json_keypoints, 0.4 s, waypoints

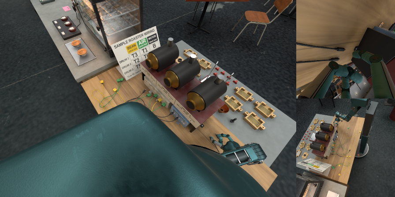R 514 -14 55, 14 65 -75, 15 73 66, 42, tips 0 29 107, 26 15 152, -25 14 153. Base. Head 61 60. Camera 63 58 852, 24 43 -87, 87 -49 0
{"arm": {"points": [497.3, -92.3, 144.3, 509.0, -36.9, 34.0, 518.4, 8.3, 75.1], "thumb": [0.0, 29.3, 106.6], "index": [25.6, 14.8, 152.0], "middle": [-24.9, 14.4, 152.5]}, "base": [0.0, 0.0, 0.000], "head": [1.059, 1.052]}

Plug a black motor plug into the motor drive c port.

{"arm": {"points": [498.1, -92.9, 97.1, 508.1, -36.7, -12.8, 516.2, 8.4, 28.1], "thumb": [0.0, 29.0, 106.4], "index": [25.0, 14.6, 151.7], "middle": [-24.9, 14.6, 152.5]}}
